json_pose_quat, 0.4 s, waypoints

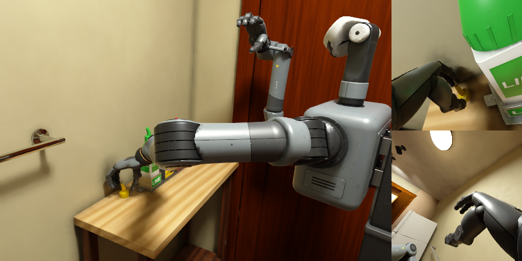R 369 18 572, -18 93 -32, 6 33 94, 68, tips 17 4 124, 27 89 125, 6 89 125, -16 89 121. L 647 325 48, 15 8 -99, -85 -49 -17, 44, tips 17 -16 124, 26 -77 125, 6 -78 125, -15 -77 121. Base. Camera -113 829 521, 63 -73 -28, -75 -66 4
{"right": {"position": [0.369, 0.018, 0.572], "rotation": [0.094, 0.028, -0.811, -0.577], "gripper": 0.068, "thumb": [0.017, 0.004, 0.124], "index": [0.027, 0.089, 0.125], "middle": [0.006, 0.089, 0.125], "ring": [-0.016, 0.089, 0.121]}, "left": {"position": [0.647, 0.325, 0.048], "rotation": [0.071, -0.863, 0.497, -0.043], "gripper": 0.044, "thumb": [0.017, -0.016, 0.124], "index": [0.026, -0.077, 0.125], "middle": [0.006, -0.078, 0.125], "ring": [-0.015, -0.077, 0.121]}, "base": [0.000, 0.000, 0.000]}

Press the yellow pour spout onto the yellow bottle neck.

{"right": {"position": [0.369, 0.019, 0.572], "gripper": 0.069, "index": [0.028, 0.088, 0.125], "ring": [-0.017, 0.089, 0.121]}, "left": {"position": [0.646, 0.324, 0.023], "thumb": [0.017, -0.017, 0.124], "index": [0.027, -0.076, 0.125]}}
